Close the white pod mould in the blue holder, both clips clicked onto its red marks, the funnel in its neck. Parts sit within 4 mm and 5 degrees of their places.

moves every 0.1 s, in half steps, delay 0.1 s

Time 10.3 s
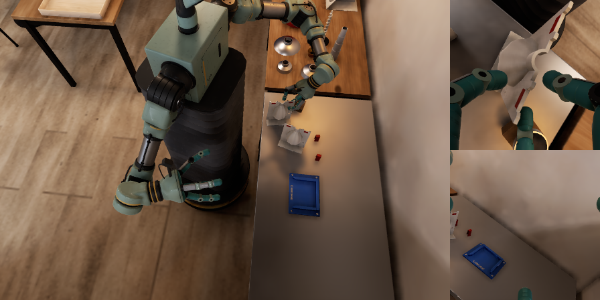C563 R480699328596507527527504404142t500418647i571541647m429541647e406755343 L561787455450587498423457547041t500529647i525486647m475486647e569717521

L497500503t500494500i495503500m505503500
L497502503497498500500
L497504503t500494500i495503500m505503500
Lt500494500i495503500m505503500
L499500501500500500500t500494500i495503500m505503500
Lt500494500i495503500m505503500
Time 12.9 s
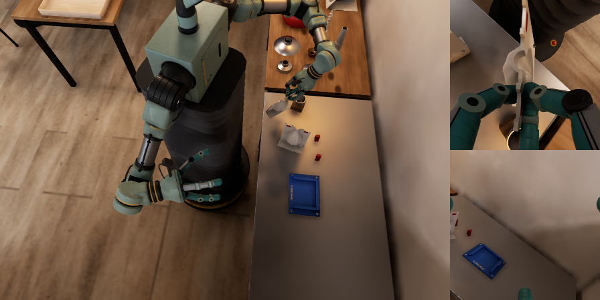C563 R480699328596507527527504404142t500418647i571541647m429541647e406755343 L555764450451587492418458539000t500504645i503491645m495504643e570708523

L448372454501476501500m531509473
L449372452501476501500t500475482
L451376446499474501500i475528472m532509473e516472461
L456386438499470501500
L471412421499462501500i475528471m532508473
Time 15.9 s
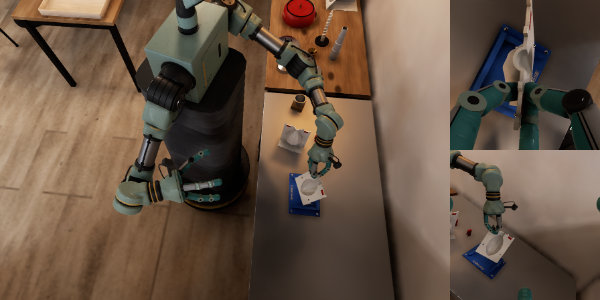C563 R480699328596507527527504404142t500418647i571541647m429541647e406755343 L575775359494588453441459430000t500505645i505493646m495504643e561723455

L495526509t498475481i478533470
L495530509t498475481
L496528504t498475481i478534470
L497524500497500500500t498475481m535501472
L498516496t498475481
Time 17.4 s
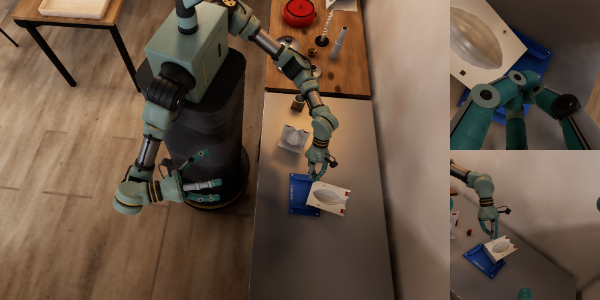C563 R480699328596507527527504404142t500418647i571541647m429541647e406755343 L575783360493583445442452434005t500498644i510511645m513495639e559732460

hold
Li494487501m483502507
Li494488501
hold
hold
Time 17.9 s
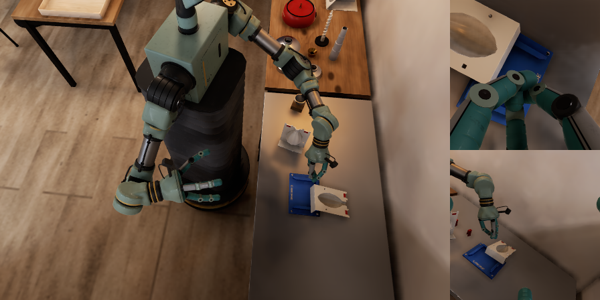C563 R480699328596507527527504404142t500418647i571541647m429541647e406755343 L575783360493583445442452434004t500499644i511511646m512495639e559732460

hold
Li494489501m483502507
hold
Li494490501
Lm484502508
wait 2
Lm485502507
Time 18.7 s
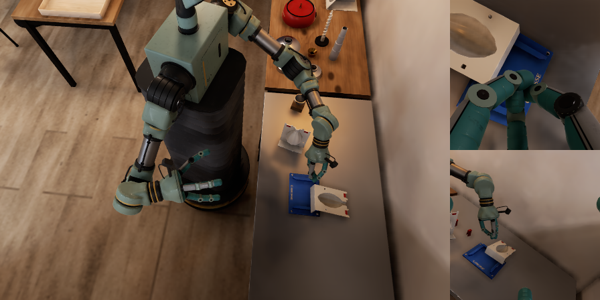C563 R480699328596507527527504404142t500418647i571541647m429541647e406755343 L575783360493583445442452434002t500502646i512508647m509494640e559732460

Lm486502506
Lt500501500i491493499m488503505
Li491494499
Lt500500499i490494498m489504504
Lm490504504
Lt500499500i490494498
Lt500499500i489494498
L499490507
L500474518i490494498
L502450531t500503501i493496499m490500505
L502422537t500525508i511486506m471489512
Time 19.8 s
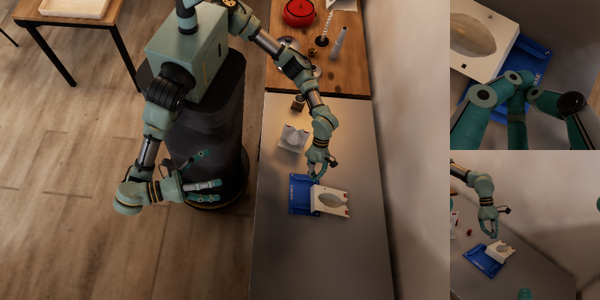C563 R480699328596507527527504404142t500418647i571541647m429541647e406755343 L575781362493583445442452434002t500502646i512508647m508494640e560731463

L502402540t500556508i542467507m441471513
L502390537t500573501i557459501m431466505
L502390534t500550496i549466494m446474495
L502404528t500530492
L500426521i510490495
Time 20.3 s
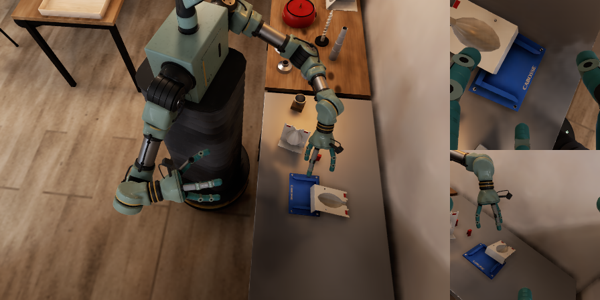C563 R480699328596507528527504404142t500418647i571541647m429541647e406755343 L576761369493583445442452434140t500577649i569464649m433459649e567721470

L499454513m496499498
hold
Lt500499500
Li499499499m500501500
hold
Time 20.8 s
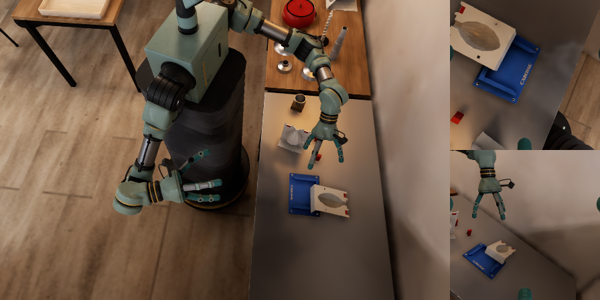C563 R480699328596507527527504404142t500418647i571541647m429541647e406755343 L576756370493583445442452434142t500583647i572460647m429458647e569718471

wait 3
L499496504
hold
hold
B500500499
B501498493
B503495483
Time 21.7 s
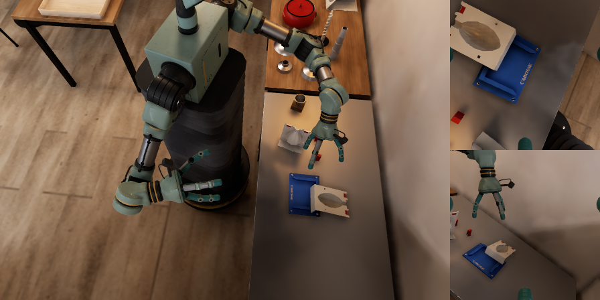C563 R480699328596507527527504404142t500418647i571541647m429541647e406755343 L576755370493583445442452434142t500582647i571459646m429459647e569718470

B505491470
B507487459
B508483448
B509481439
B510479431
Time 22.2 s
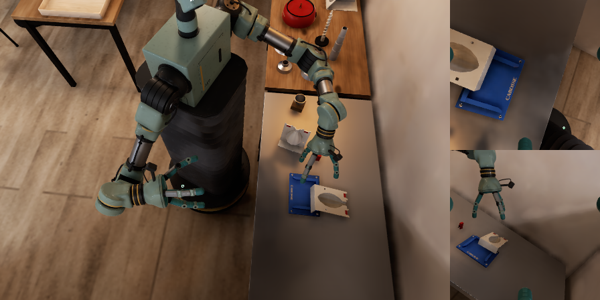C563 R464699319599507515514504401142t500418647i571541647m429541647e390755344 L565756348486583447434452442142t500582647i571459646m429459647e571718445

B511477425
B512474420
B512473416
B512473414
B512473414
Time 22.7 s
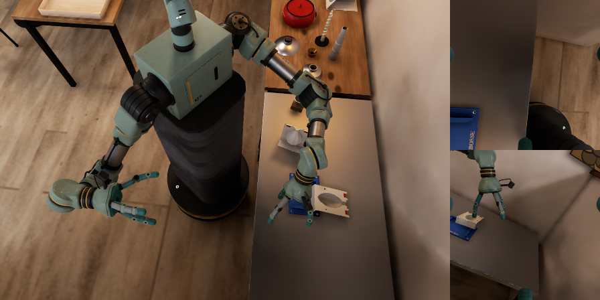C563 R423699307599507484484504401142t500418647i571541647m429541647e363755352 L528756305470583453420452464142t500582647i571459646m429459647e564718399

B512474415
B512475418
B511476424
B510478431
B509481438
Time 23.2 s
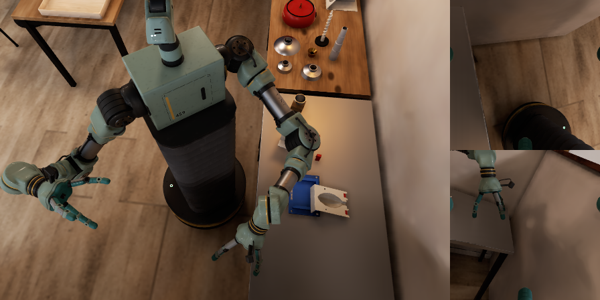C563 R388699307592507460460504408142t500418647i571541647m429541647e339755367 L489755278460583462414452486142t500582647i571459646m429459647e546718358

B508484447
B507487457
B505490469
B503494480
hold
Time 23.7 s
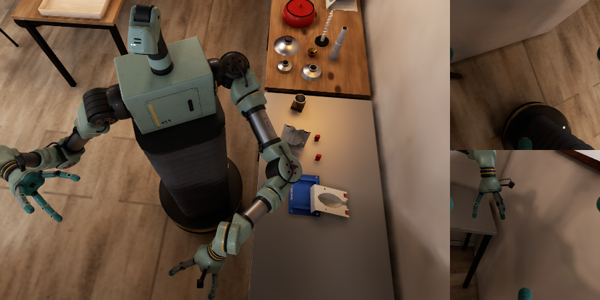C563 R366699311584507446446504416142t500418647i571541647m429541647e329755377 L462755267454584469412452499142t500582647i571459646m429459647e533718339

hold
hold
hold
hold
hold
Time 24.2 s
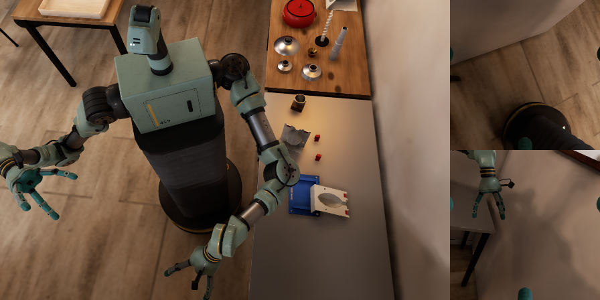C563 R366699312584507446445504416142t500418647i571541647m429541647e329755377 L461755267454583469412452500142t500582647i571459646m429459647e532718339

hold
hold
hold
hold
hold
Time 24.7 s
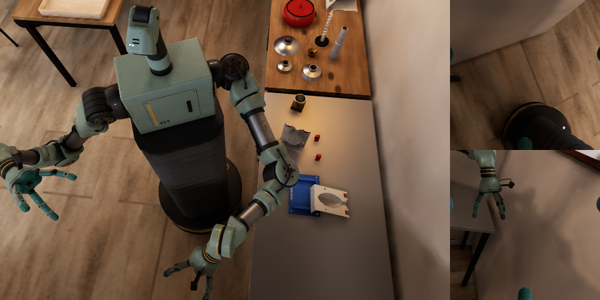C563 R366699312584507446446504416142t500418647i571541647m429541647e329755377 L461755267454583469412452500142t500582647i571459646m429459647e532718339

hold
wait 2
L499496504500500503500
L498494506500500506500
L492494509502500510500
L486492509501500514500e502508504
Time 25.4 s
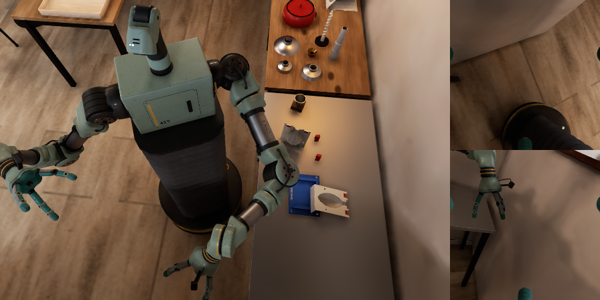C563 R366699312584507446446504416142t500418647i571541647m429541647e329755377 L460755267453583470413450500142t500582647i571459646m429459647e532719339

L481488513501500520500e503510505
L478484513503498524500e506512508
L474480514505498531500e508514509
L473476516506496535500e506520511
L471470517505496539500e509522514
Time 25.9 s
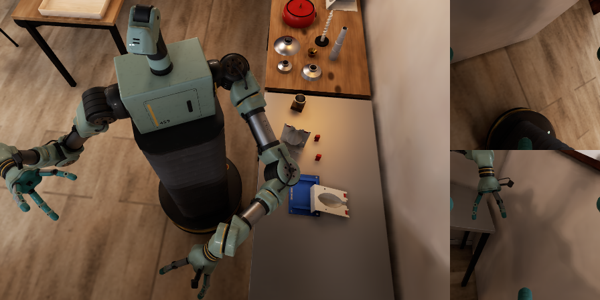C563 R366699312584507446446504416142t500418647i571541647m429541647e329755377 L456753269441575471421438498142t500582647i571459646m429459647e534721341

L471464517507494543500e510526516
L471458517507492549500e510530519
L474450514509490553500e511530521
L480442514511488557500e513532525
L486434509512486562500e514532526
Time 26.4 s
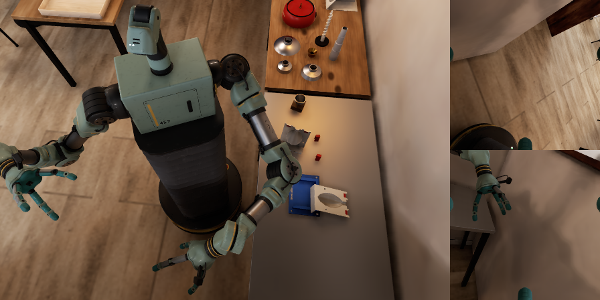C563 R366699312584507446446504416142t500418647i571541647m429541647e329755377 L449744272420552471448415489142t500582647i571459646m429459647e537726345

L495428509514484566500e515536529
L506422502517480568500e516536530
L520418499517478571500e518538534
L534414492520474574500e516538536
L552416487523472576500e515540540
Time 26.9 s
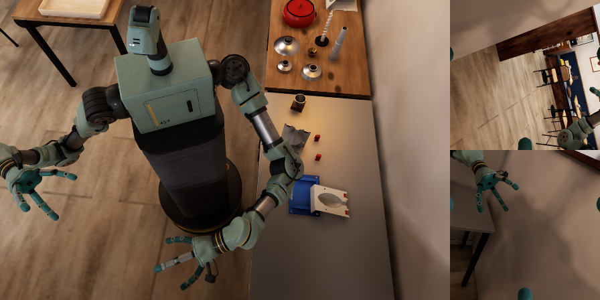C563 R366699312584507446446504416142t500418647i571541647m429541647e329755377 L449729272409520464488404476142t500582647i571459646m429459647e541733351

L568420483528468578500e515542543
L586426478532466579500e516542546
L603436474533464580500e517540547
L617448470538462581500e516540549
L633466468541460581500e516540551
